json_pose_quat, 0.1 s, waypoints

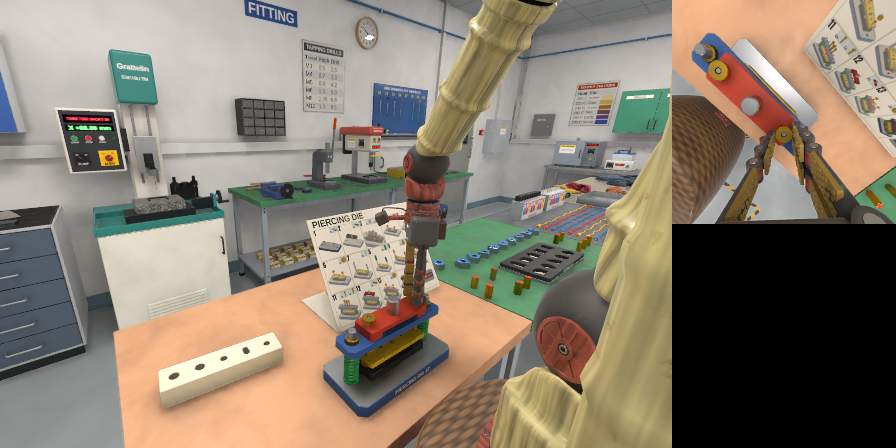R 382 -103 163, 0 -1 -100, 83 -56 0, 26. Base. Camera -43 337 496, 83 -47 -29, -49 -87 1
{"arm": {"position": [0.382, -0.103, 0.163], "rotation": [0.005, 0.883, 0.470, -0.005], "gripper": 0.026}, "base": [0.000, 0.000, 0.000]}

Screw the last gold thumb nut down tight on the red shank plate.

{"arm": {"position": [0.381, -0.100, 0.162], "rotation": [0.001, 0.998, 0.055, -0.006], "gripper": 0.000}, "base": [0.001, 0.000, 0.000]}
